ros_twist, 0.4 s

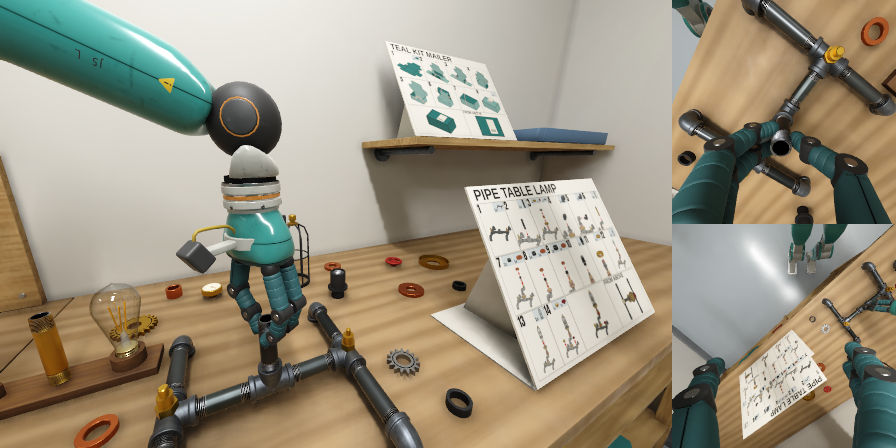R 461 -212 479, 0 0 -100, 0 100 0, 126, tips 0 -75 146, 12 74 147, -12 74 147. L 438 174 111, 0 -2 -100, 31 95 -2, 9, tips 0 14 145, 12 -13 146, -12 -13 146. Base. Head 14 15. Camera 199 23 311, 94 24 -25, 25 -97 0

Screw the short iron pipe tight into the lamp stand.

right_twist: {linear: {x: 0.000, y: 0.000, z: 0.000}, angular: {x: 0.00, y: 0.00, z: 0.00}}
right_gripper: {position: 0.126}
right_thumb: {thumb_x: 0.000, thumb_y: 0.000, thumb_z: 0.000}
right_index: {index_x: 0.000, index_y: 0.000, index_z: 0.000}
right_middle: {middle_x: 0.000, middle_y: 0.000, middle_z: 0.000}
left_twist: {linear: {x: 0.001, y: -0.001, z: 0.000}, angular: {x: 0.00, y: 0.00, z: -1.14}}
left_gripper: {position: 0.000}
left_thumb: {thumb_x: 0.000, thumb_y: -0.012, thumb_z: -0.013}
left_index: {index_x: 0.000, index_y: 0.011, index_z: -0.010}
left_middle: {middle_x: 0.000, middle_y: 0.012, middle_z: -0.011}
cmd_vel: {linear: {x: 0.000, y: 0.000}, angular: {z: 0.000}}
head: {pan: 0.00, tilt: 0.00}
